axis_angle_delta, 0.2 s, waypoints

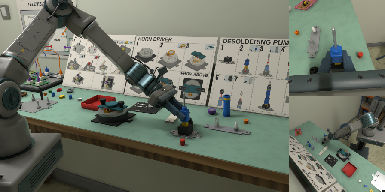R 313 -516 75, -32 -76 -57, -93 38 1, 24. Base. Camera -769 -610 518, 93 19 -32, 18 -98 -8

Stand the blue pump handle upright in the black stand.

position: -0.1 0.0 -0.9; rotation: -0.18 0.57 -0.80 0.2; gripper: 1.4
base: 0.0 0.0 0.0
